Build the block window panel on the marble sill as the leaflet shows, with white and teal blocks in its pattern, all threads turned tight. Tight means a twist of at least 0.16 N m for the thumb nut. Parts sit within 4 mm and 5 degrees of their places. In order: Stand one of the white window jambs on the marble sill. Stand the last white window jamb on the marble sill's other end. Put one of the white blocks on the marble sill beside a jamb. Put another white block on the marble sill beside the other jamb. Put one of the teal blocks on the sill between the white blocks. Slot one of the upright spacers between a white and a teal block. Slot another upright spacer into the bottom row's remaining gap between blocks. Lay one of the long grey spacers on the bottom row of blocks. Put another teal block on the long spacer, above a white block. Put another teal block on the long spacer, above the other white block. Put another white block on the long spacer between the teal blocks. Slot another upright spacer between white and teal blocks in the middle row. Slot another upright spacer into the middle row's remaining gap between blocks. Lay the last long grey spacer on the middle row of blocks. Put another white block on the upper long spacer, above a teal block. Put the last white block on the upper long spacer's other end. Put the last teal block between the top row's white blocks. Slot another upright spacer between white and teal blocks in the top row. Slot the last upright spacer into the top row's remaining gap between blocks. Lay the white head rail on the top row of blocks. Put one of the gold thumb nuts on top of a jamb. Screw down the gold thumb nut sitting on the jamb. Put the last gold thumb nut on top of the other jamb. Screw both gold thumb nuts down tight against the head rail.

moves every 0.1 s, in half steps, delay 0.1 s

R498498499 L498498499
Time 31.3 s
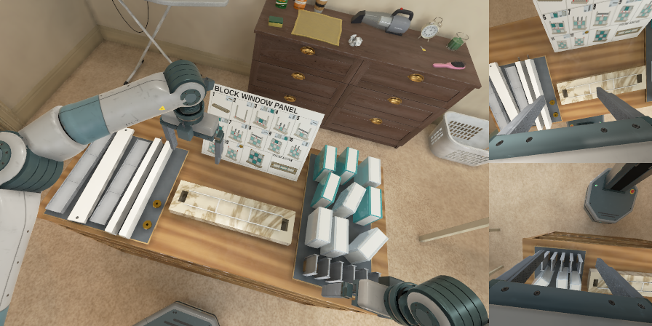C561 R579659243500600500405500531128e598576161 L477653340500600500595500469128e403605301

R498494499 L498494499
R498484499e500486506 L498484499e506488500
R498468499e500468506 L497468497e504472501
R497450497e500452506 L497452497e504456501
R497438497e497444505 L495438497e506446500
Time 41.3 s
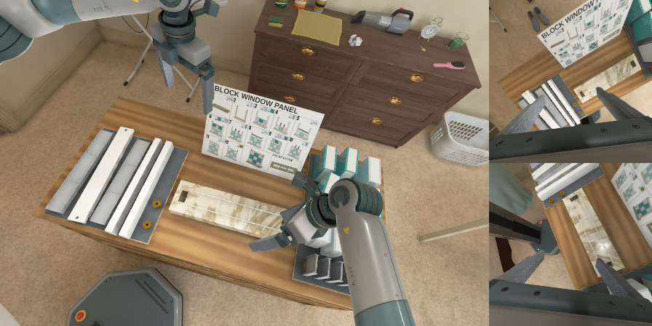C561 R530656285462592500570529566128e545591199 L473620363500600500578500437128e390571353

R562494498497504467500e492460516
R569496495499502466500e492464503
R571498491500500467500e494468502
R569498488501498469500e496476498
R561498488502498473500e496480495
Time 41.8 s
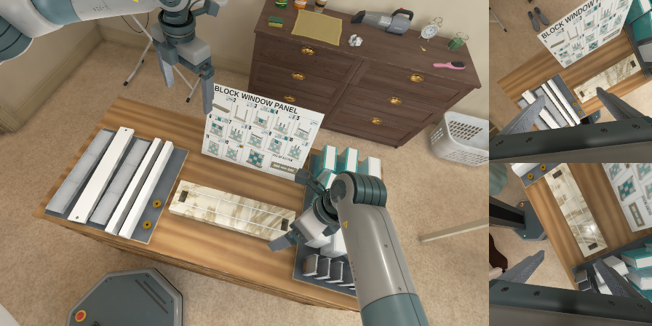C561 R545656284485599499576513564128e543582200 L473620363500600500578500437128e390571353

R551496488501498479500e498486497
R540496489501498484500e497488500
R528496494500498487500
R516496495
hold
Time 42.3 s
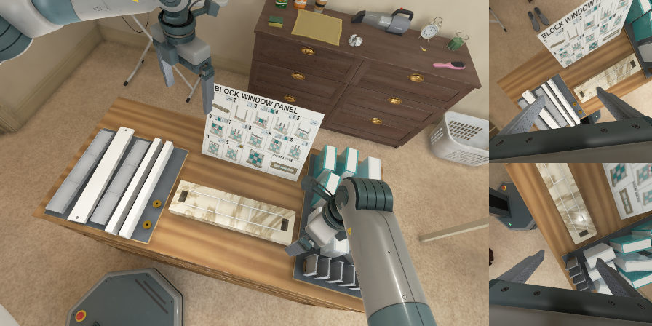C561 R555656282498600500576501565128e543578198 L473620363500600500578500437128e390571353

hold
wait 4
R493496498
hold
hold
hold
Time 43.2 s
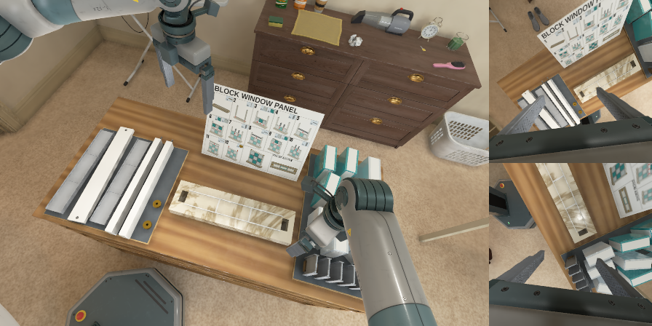C561 R555655282499600500576501565128e543578198 L473620363500600500578500437128e390571353

L485514494497498502460
L475534487494494502460
L460560478489490506460
L450576471486488505460
L440590465483486508460
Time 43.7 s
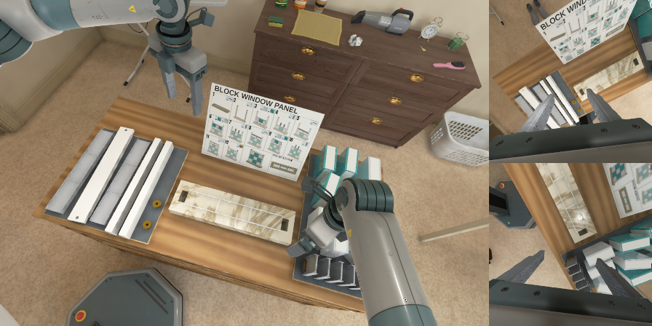C561 R555655282499600500576501565128e543578197 L470625361498600497580500439080e387574355

L434600460482484509483
L430606458477482510500
L430608458477482510500
L430608458477482510500e450572523
L431608457480484510500e449568519
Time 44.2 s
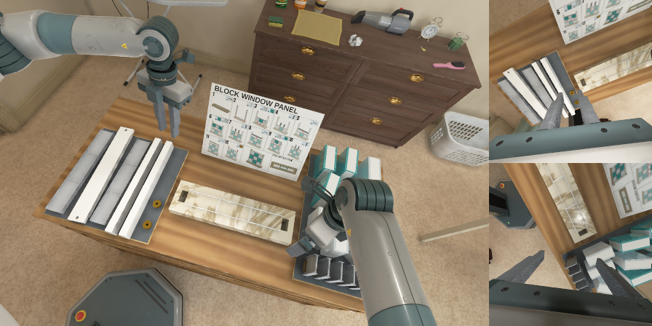C561 R555655282499600500576501565128e543578197 L455649352492598481587497451034e376588362

L431606457480484510500e454566515
L431606457480482510500
L431606457480482510500
L431606457480482510500
L433606458479482509500
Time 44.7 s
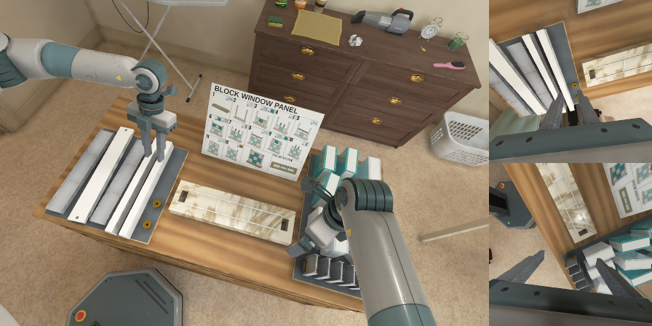C561 R555655282499600500576501565128e543578197 L441672343489593466593498463034e364602366

L435604459479484509500
L442598464482486509500
L455590471485488507500
L471574482e491544495
L485556491e499528496
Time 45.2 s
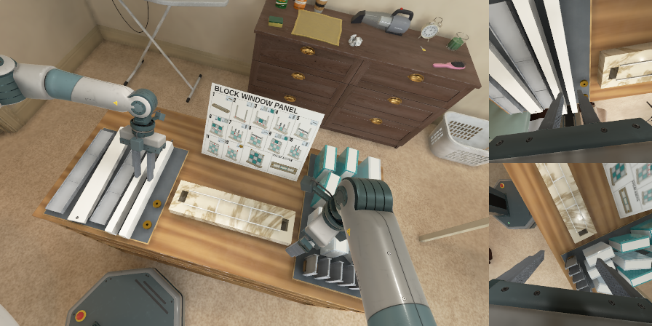C561 R555655282499600500576501565128e543578198 L429694336488587452597499474034e354618366

L495532496
L499514498
hold
hold
hold
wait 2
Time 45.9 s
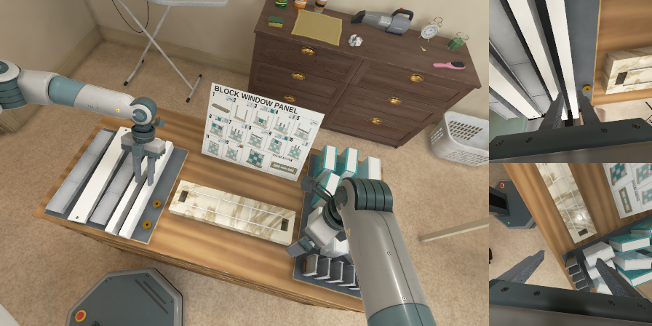C561 R555655282499600500576501565128e543578198 L428700335488587451597499475034e353621365

L498496497
hold
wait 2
L502514499501500502500
L505530496
L505552496
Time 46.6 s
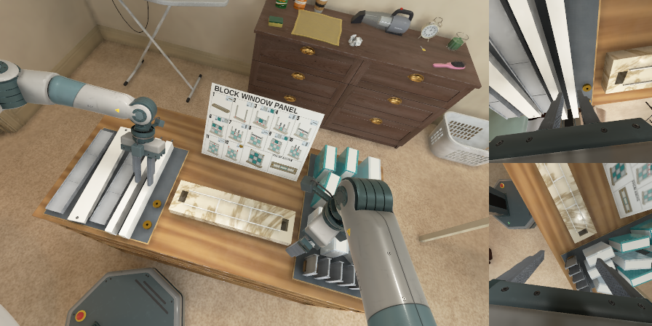C561 R555655282499600500576501565128e543578198 L428700335488587452597499475034e353621365

L502560496
L499560498
L496552498
L497532500
hold
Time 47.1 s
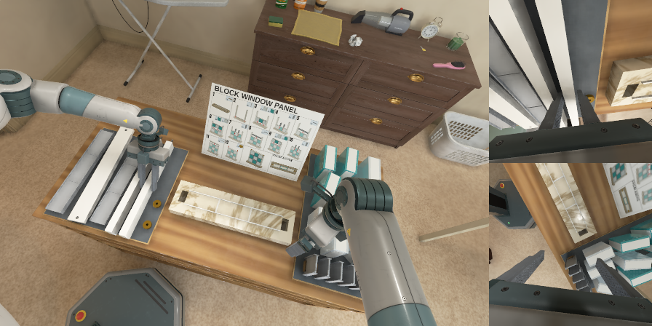C561 R555655282499600500576501565128e543578198 L429712334487587452597500475034e356628363

L500502500
hold
hold
L499498498500500500466
hold
hold
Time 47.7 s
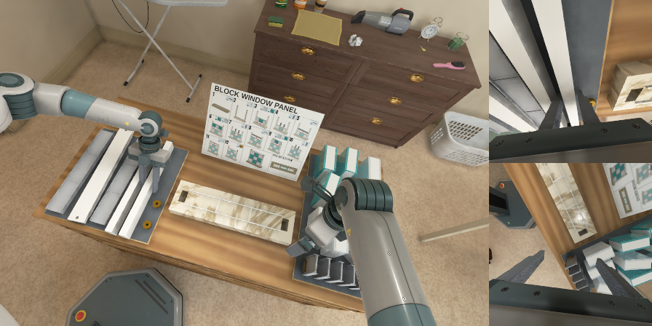C561 R555655282499600500576501565128e543578198 L429714334487587452597500475034e356629363

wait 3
L497494500
L497478500502500499500
L499454498504500499500
L502424499510500497500
L504402499516500495500e488436514
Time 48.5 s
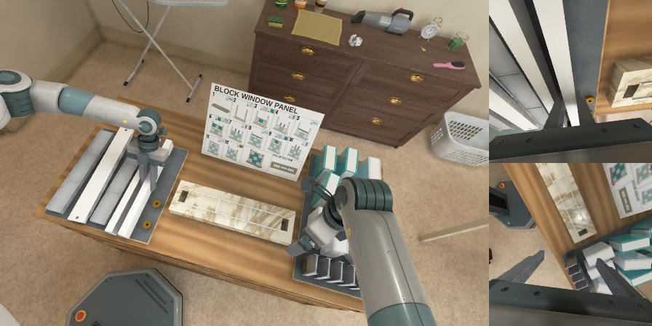C561 R555655282499600500576501565128e543578198 L429712334487587453597500475024e355628364

L508392501527500492500e491424515
L514394499534500492500e497418512
L518406497541500491500
L519416495543500490500
L519424495544500489500
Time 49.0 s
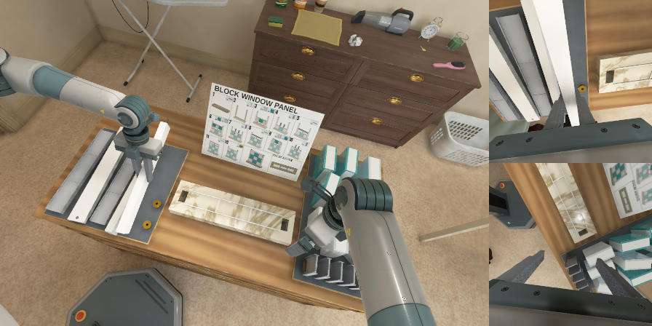C561 R555655282499600500576501565128e543578198 L431689335493597475597501475024e353612366

L520426497544500489500
L520428497544502489500
L520430497544502489500
L522432496544500489500
L524436495544500489500
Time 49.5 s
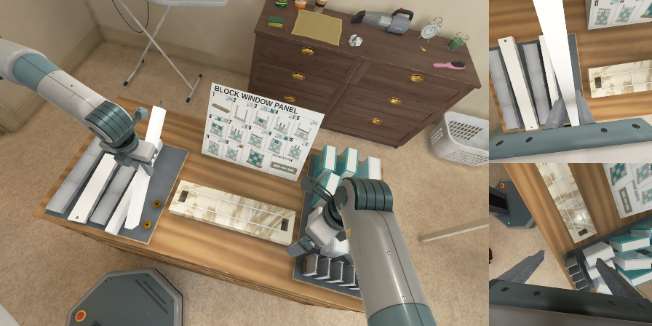C561 R555655282499600500576501565128e543578198 L436674334502600509597500475024e359598366

L526440495544500489500
L526444495544502489500
L529450495544500489500
L530456492544500489500e587458468
L533462490546500487500e595456462
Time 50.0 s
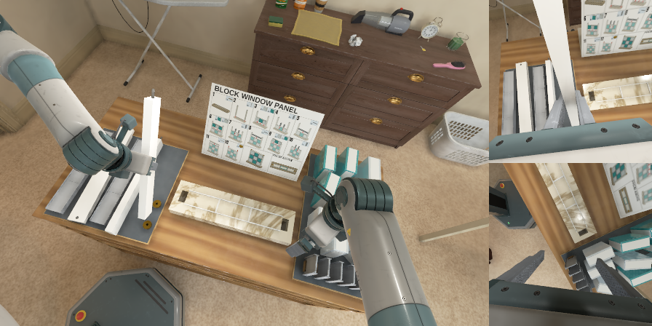C561 R555655282499600500576501565128e543578198 L442663334510592539597500475024e372588363

L534466489546502487500e602440449
L537470489544500489500e608436440
L537474489543500490500e611434427
L537480489541500491500e610444420
L539486488540500489500e608454414
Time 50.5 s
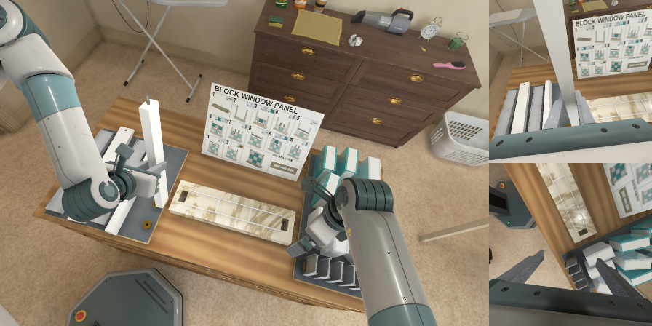C561 R555655282499600500576501565128e543578198 L451656331518570569597500475024e395576352

L543498487535500490500e606470411
L546510485530500492500e600482410
L543520487521500494500e581488422
L534522489e560486434
L518516494504500499500e534490459
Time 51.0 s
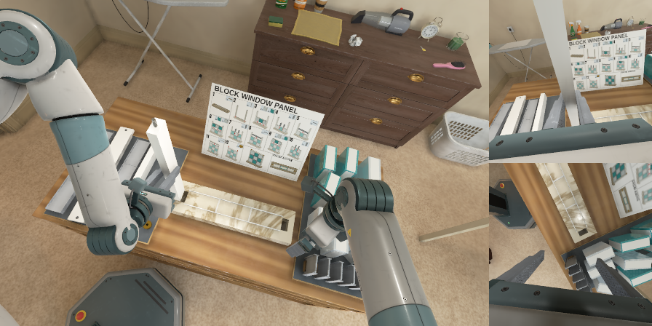C561 R555655282499600500576501565128e543578198 L461658329521551583597500475024e417569332

hold
hold
hold
hold
hold
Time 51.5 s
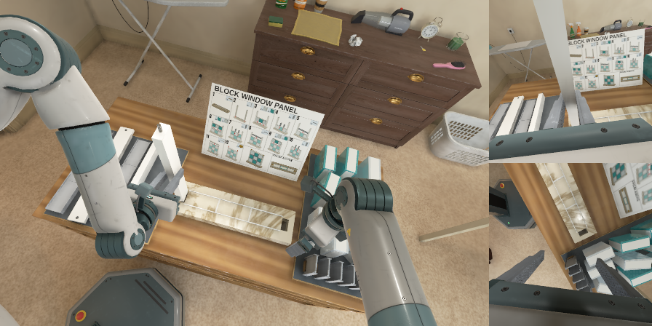C561 R555655282499600500576501565128e543578198 L463660328521550584597501475024e422567327

hold
L496498498502500499500
hold
hold
hold
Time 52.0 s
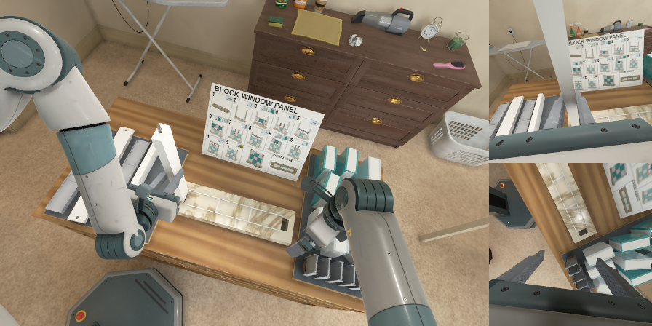C561 R555655282499600500576501565128e543578198 L463660328521550584597501475024e422568327

L496502501
L494508499499502498500
L494512499
L496514498
L497514500
L497514500
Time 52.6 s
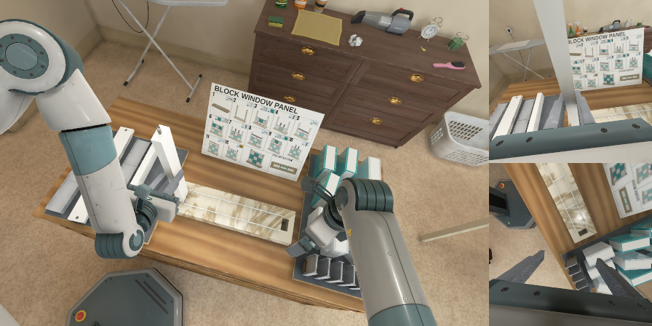C561 R555655282499600500576501565128e543578198 L462662328522550584597500474024e422569328

L496518498
L496522498
L496524498
L497526500
L497524500
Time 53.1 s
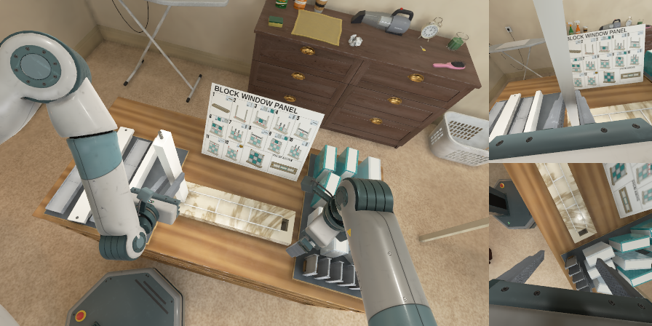C561 R555655282499600500576501565128e543578198 L463666328522550584597500474024e424573327

L497522500
L496512498
L496506498
L496502498
hold
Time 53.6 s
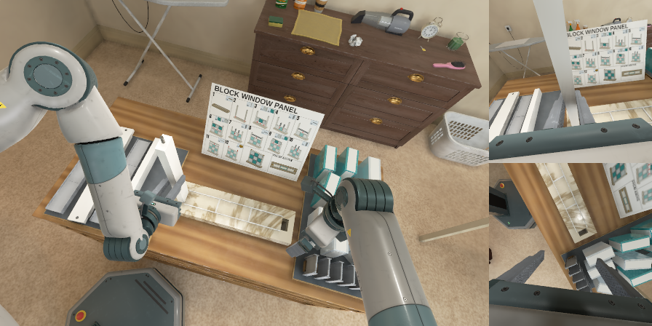C561 R555655282499600500576501565128e543578198 L463670328522550584597500474024e425577327

hold
L497504500500500500524
hold
L497502500500500500500
hold
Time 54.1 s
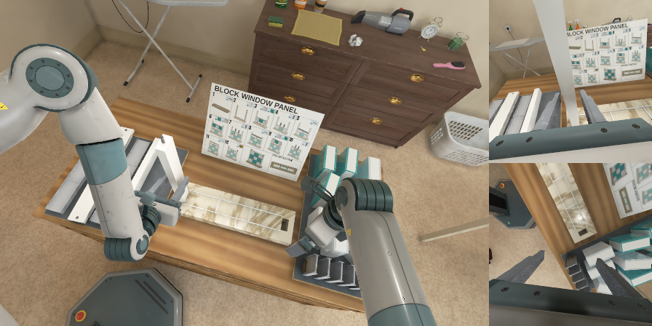C561 R555655282499600500576501565128e543578198 L463671328522550584597500474048e425577327

L494494492496500501500
L490492477490500503500
L485486458481500505500
L481482439470500508500
L473478422465500510500
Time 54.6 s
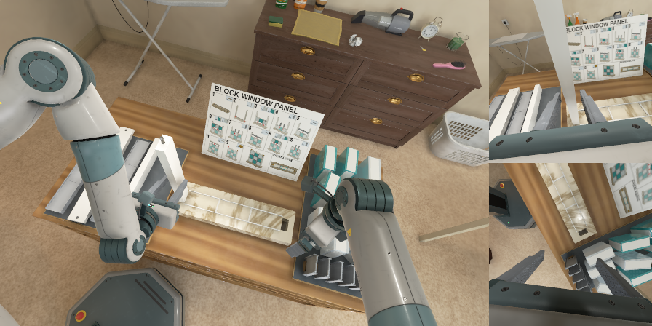C561 R555655282499600500576501565128e543578198 L461670324521556580597500474048e424576328

L464478404459500512500
L443488413457500513500
L413504443455502514500
L387520484455502514500
L372530518454502513500e355514614
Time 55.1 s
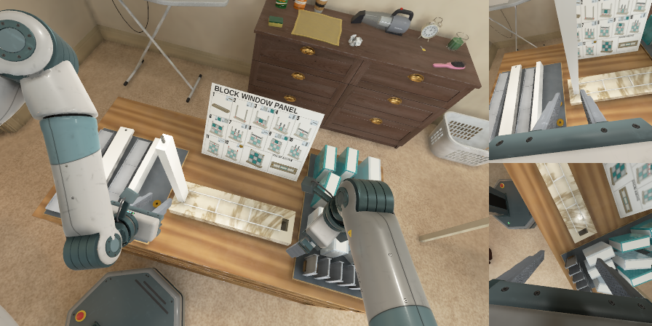C561 R555655281499600500576501565128e543578198 L450668308516579559596501473048e416570334

L369534540454500513500e325518617
L375534554455500514500
L382532563458500515500
L389528573458502515500
L393526577457502513500e267528551
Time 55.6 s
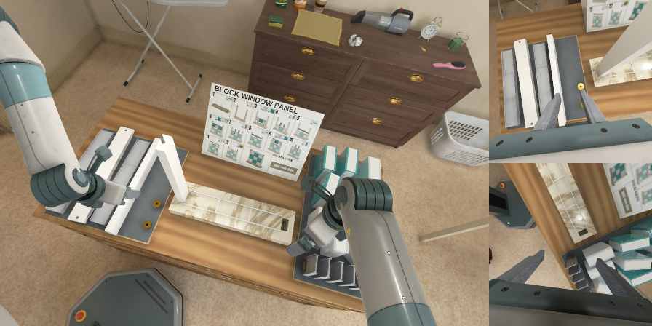C561 R555655282499600500576501565128e543578198 L424675318507595530596502472048e379574358

L395526581457502513500
L395524581459502512500
L395524581460502513500
L397522582460502513500
L397522582460502513500e383538482
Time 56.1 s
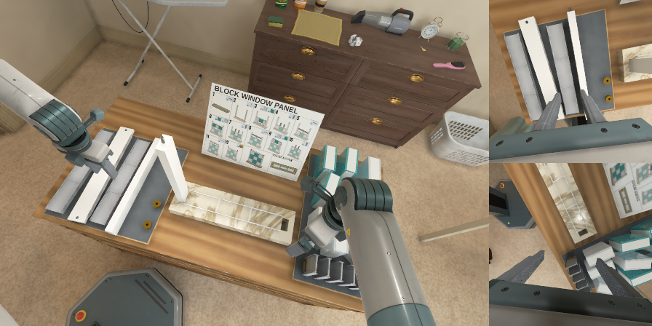C561 R555655282499600500576501565128e543578198 L404680333499600501595501470048e332581364

L395522581460502513500e405536482
L397520579460502513500e429530484
L397520579460502513500e454536490
L398518581460502513500e471550495
L398516581460504513500
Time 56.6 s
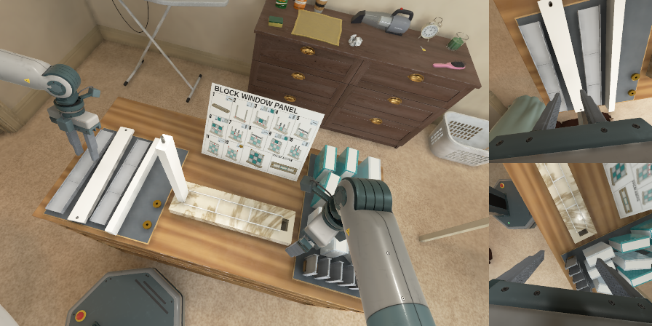C561 R555655282499600500576501565128e543578198 L380685353489594467595501469048e310590360

L397518582460504513500
L403520577463504514500
L416526567467502513500
L438532548476502511500
L465540527
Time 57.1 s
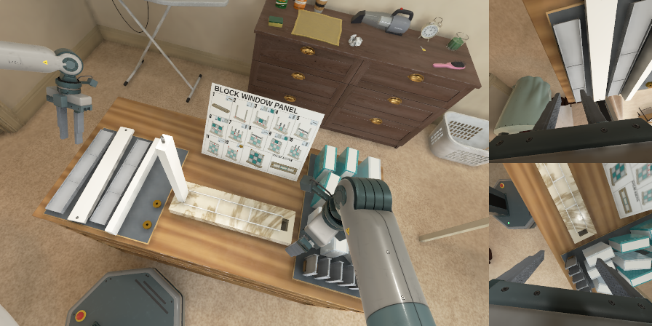C561 R555655282499600500576501565128e543578198 L359690370481579442595499468048e310599361

L486536511
L497524500501502502500
L500508497
L500500497
hold
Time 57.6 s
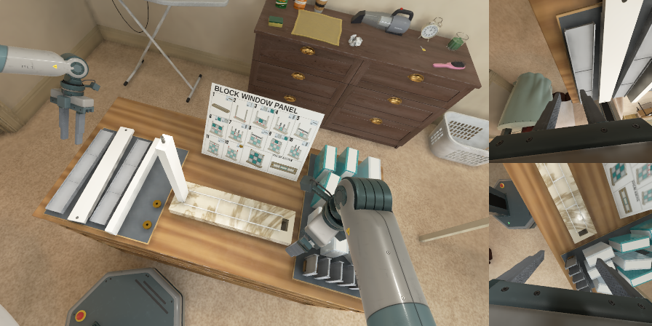C561 R555655282499600500576501565128e543578198 L356696373479576439594500467048e315604362

hold
hold
hold
L502498496
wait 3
B500499500
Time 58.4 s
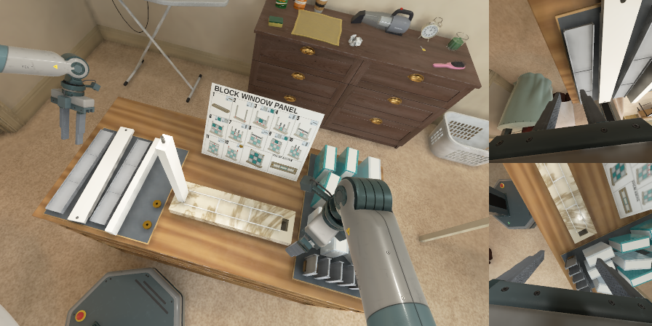C561 R555655282499600500576501565128e543578198 L356696373478576439594500467048e315604363

B501494501
L500496497 B503484502
B506472504
B509461505
B511452506
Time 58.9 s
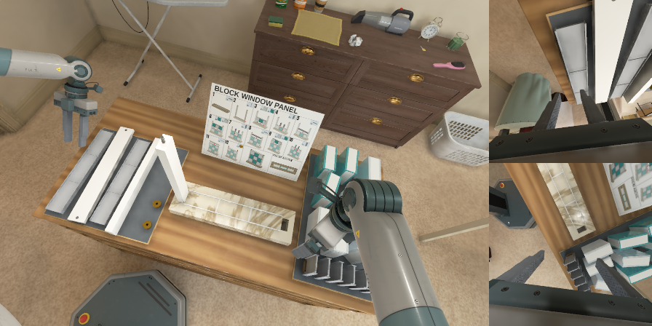C561 R560655280500600499575501566128e548578196 L361696369479576439595500468048e319604359

L505496496 B512444507
B514439509
B515435509
B515433509
B515432509
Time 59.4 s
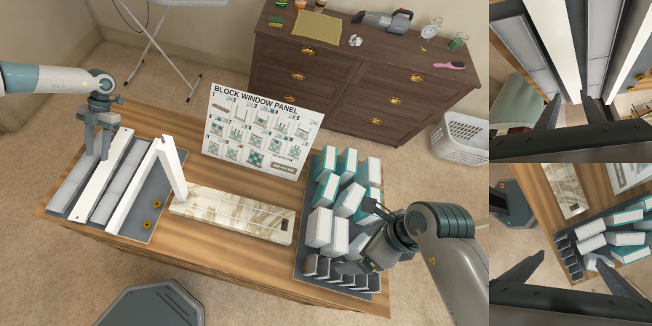C561 R585655272499600500574501567128e575578188 L383696356480576439595500470048e342604345

B515434509
B514438508
B512445508
B510453507
B508462505
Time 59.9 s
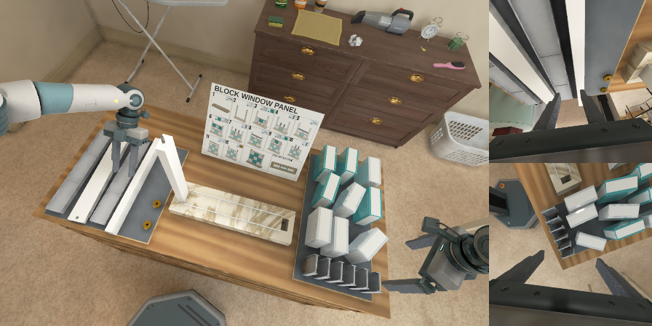C561 R616656263499600500571501570128e606578179 L412696340482576438596501473048e368604329

B506473503
B504484502
hold
hold
hold
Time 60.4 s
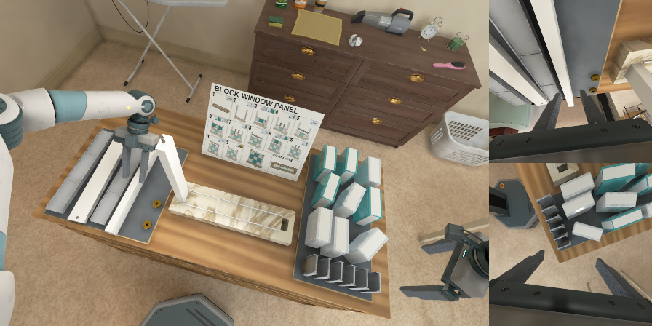C561 R625655260499600500571501571128e618578176 L420696336483576438597501474048e378604323

hold
hold
hold
L496512498500500500488
L488528500
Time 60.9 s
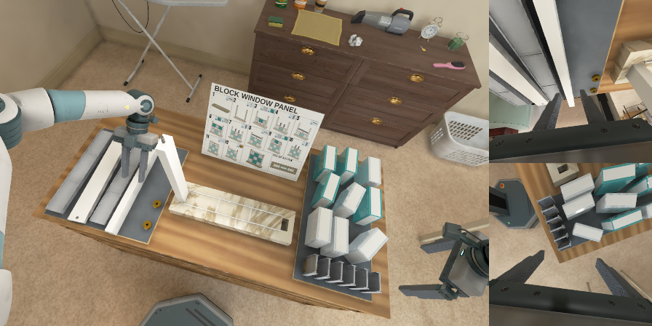C561 R624655261499600500571501571128e618578176 L419696336483576438597500474048e378604323

L487546502
L491554501502500499500
L496560501
L499558498
L499550498
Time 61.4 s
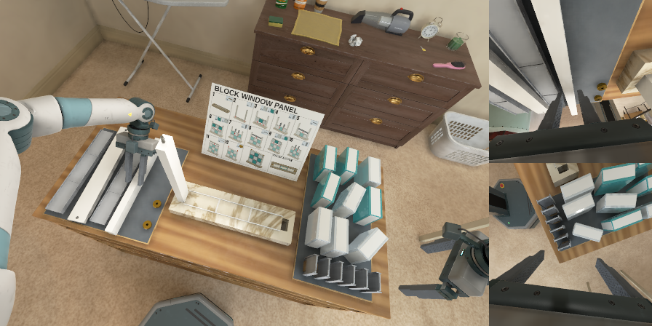C561 R624655261499600500571501571128e618578176 L417707337483576438597500474036e380609323

L501540497
L499524498
hold
hold
hold
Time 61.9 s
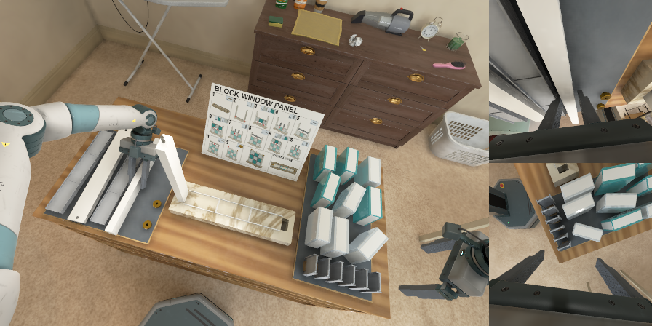C561 R624655261499600500571501571128e618578176 L417714337483577438597500474036e383614324

hold
hold
L498498497
L496498498
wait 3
R498502501503506501460 L501498497500500500464
R499506506506514501460
